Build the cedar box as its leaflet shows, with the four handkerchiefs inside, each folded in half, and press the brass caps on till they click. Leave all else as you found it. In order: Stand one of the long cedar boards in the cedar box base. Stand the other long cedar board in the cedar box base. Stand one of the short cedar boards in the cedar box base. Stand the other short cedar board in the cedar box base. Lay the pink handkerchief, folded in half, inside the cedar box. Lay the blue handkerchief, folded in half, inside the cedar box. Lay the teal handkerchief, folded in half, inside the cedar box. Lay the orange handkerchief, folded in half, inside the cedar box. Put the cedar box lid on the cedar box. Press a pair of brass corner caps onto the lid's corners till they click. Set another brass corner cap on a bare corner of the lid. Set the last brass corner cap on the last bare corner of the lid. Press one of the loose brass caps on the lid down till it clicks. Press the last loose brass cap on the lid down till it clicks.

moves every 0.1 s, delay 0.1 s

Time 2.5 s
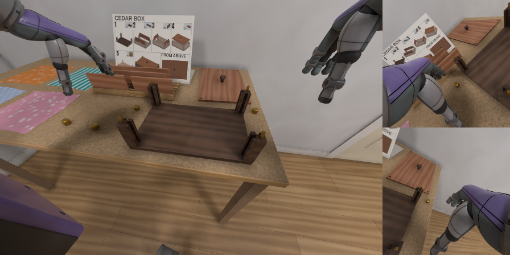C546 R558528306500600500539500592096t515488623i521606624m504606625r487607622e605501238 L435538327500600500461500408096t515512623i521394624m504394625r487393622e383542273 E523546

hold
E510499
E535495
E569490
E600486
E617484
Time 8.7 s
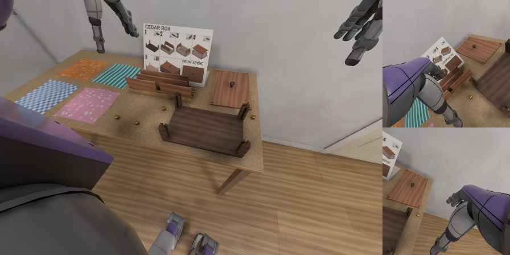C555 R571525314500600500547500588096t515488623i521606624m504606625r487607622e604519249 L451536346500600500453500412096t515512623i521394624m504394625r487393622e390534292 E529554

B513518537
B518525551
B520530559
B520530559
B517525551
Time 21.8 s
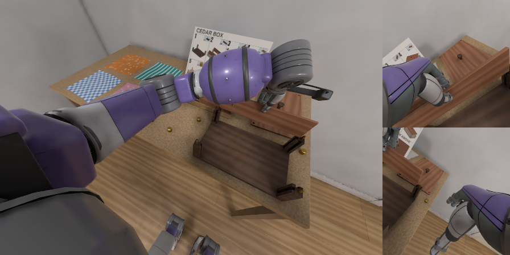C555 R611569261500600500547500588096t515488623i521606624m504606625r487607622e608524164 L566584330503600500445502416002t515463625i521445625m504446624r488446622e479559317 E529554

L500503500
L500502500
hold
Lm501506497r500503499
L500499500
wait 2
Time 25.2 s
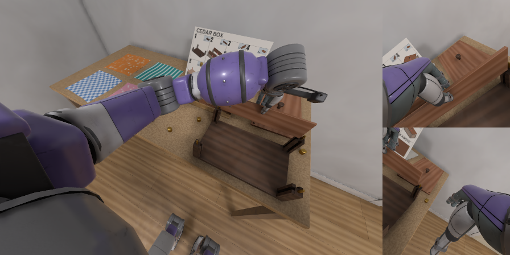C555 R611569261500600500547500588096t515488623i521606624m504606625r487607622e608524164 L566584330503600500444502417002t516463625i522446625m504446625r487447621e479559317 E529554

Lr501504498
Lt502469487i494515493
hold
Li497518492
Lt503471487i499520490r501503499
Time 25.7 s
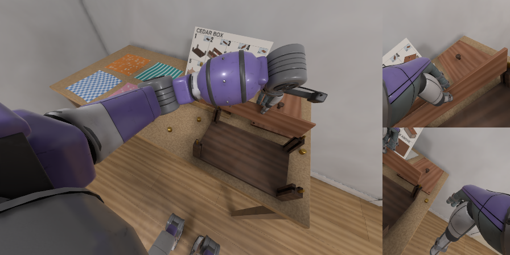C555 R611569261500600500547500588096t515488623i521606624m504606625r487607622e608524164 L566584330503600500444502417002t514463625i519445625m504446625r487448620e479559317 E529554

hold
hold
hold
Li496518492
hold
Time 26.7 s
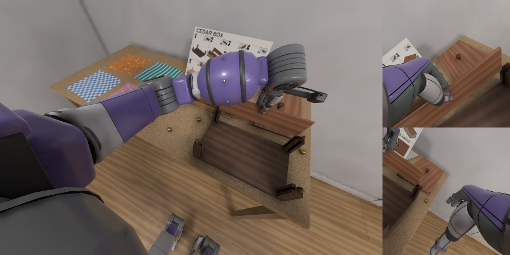C555 R611569261500600500547500588096t515488623i521606624m504606625r487607622e608524164 L566584330503600500444502417002t515463625i520446625m504447625r488449620e479559317 E529554

hold
hold
hold
hold
hold
hold
hold
hold
hold
hold
Lt502471487r500501500
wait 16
Lt501471487i499521489m501506497r500503499
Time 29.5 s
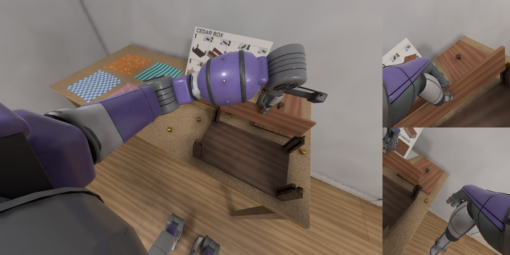C555 R611569261500600500547500588096t515488623i521606624m504606625r487607622e608524164 L566584330503600500444502417002t515463625i520446625m504447625r488448621e479559317 E529554

hold
hold
hold
Li498519491m500505498
hold
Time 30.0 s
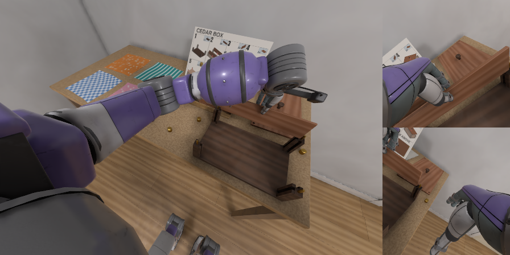C555 R611569261500600500547500588096t515488623i521606624m504606625r487607622e608524164 L566584330503600500444502417002t515464625i521446625m505446625r487448621e479559317 E529554

hold
Li499520490m500506497
hold
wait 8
L499500498
L498501497
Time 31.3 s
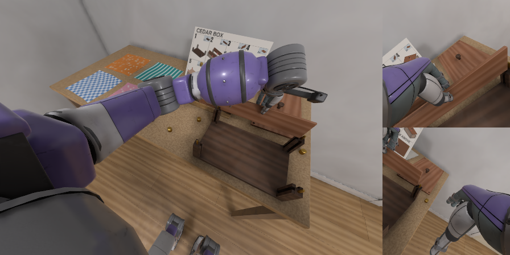C555 R611569261500600500547500588096t515488623i521606624m504606625r487607622e608524164 L566584330503600500444502417002t515464625i521446625m505446625r487448621e478559317 E529554

L498502498
L500503500
L500502500
Lm500505497r501504498
hold
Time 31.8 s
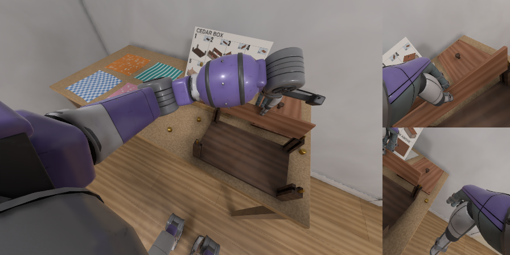C555 R611569261500600500547500588096t515488623i521606624m504606625r487607622e608524164 L565585329503600500444502417002t515464625i521446625m505447625r487448621e478560317 E529554

hold
L501500501499499500500
L501500503498499500500
L501500503498499501500
L501501502499499501500
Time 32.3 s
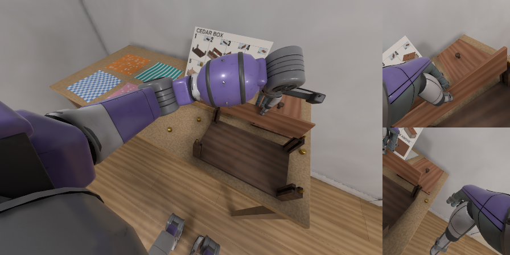C555 R611569261500600500547500588096t515488623i521606624m504606625r487607622e608524164 L566586330503600498445500416002t515464625i521446625m505446625r487448621e479560317 E529554

hold
L500500500
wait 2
L500500499
L500501499
L500503499
L500504500
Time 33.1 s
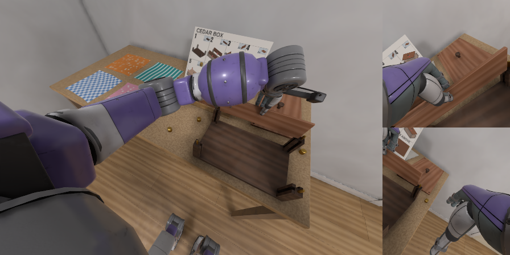C555 R611569261500600500547500588096t515488623i521606624m504606625r487607622e608524164 L566586330502600498446499416002t515464625i521446625m505446625r487448621e479560317 E529554

L500504500
L500503500
L500501500500500501500
hold
hold
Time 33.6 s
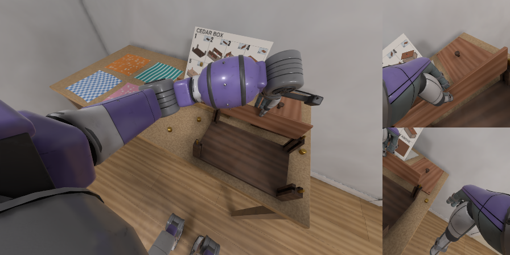C555 R611569261500600500547500588096t515488623i521606624m504606625r487607622e608524164 L566588330501600498446499416002t515464625i521446625m505446625r487448621e479560316 E529554

hold
L500503500
L500507500
L500511500
L500514500500500501500
L500515500
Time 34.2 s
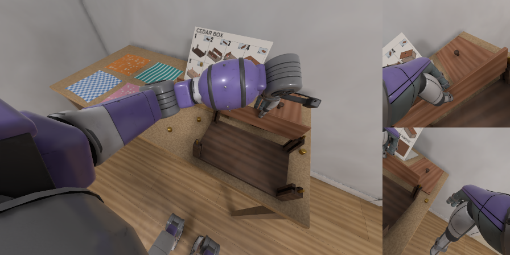C555 R611569261500600500547500588096t515488623i521606624m504606625r487607622e608524164 L566591330501600498446499416002t515464625i521446625m505446625r487448621e479562316 E529554

L500516500m500504498
L500516501
L499515500
L499515500e497504499
L499516501
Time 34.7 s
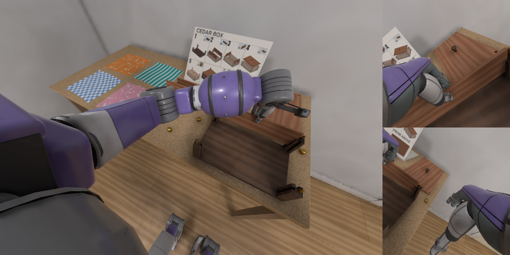C555 R611569261500600500547500588096t515488623i521606624m504606625r487607622e608524164 L566600330501600498446499416002t515463625i521446625m505446625r487448621e478565314 E529554

L499516501
L499514500
L499512500
L500509500
hold
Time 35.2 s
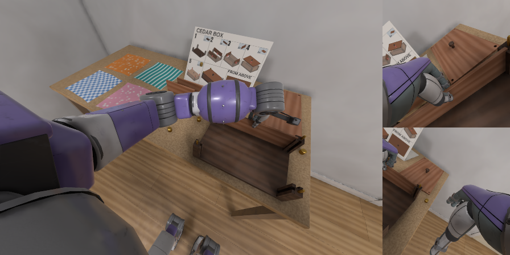C555 R611569261500600500547500588096t515488623i521606624m504606625r487607622e608524164 L566607330500600498446498416002t515464625i521446625m505446625r487448621e477568313 E529554

hold
L500501500
hold
Lt501478492i499516493m500503499r501503499
Lt500492498i500505498m500501500r500501500
Lt500501500i500499500m500499500r500499500
Lt500501500i501499500m500499500r500499500
Lt500501500i500498500m500498500r500498500
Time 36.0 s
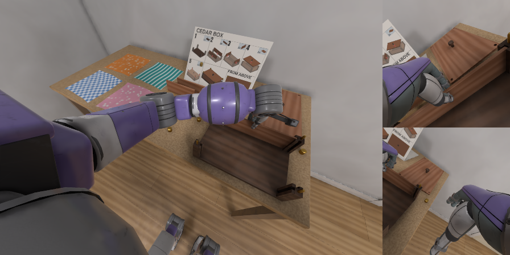C555 R611569261500600500547500588096t515488623i521606624m504606625r487607622e608524164 L566607330500600498446498416006t515466625i521444625m505445625r487447621e477568313 E529554

Lt500502500i500498500m500497500r500497500
Lt500505499i500494500m500494500r500493500
Lt500507499i500491500m500491500r500489500
Lt500505499
Lr500494500
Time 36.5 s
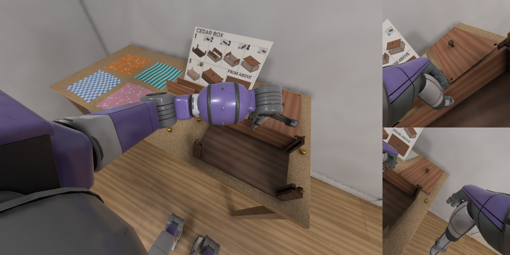C555 R611569261500600500547500588096t515488623i521606624m504606625r487607622e608524164 L566607330500600498446498416021t515472624i520436625m505436625r487436621e477568313 E529554

hold
Lm499499500
hold
hold
L500494500500499500500t500499500
